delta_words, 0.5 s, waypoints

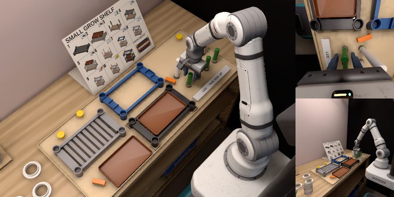R 199 1207 925, 0 100 0, -77 0 64, 40. Base. Camera 1286, 0 83 55, 100 0 0

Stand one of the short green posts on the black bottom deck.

R right 0 tipaway 0 close 29 B500500500
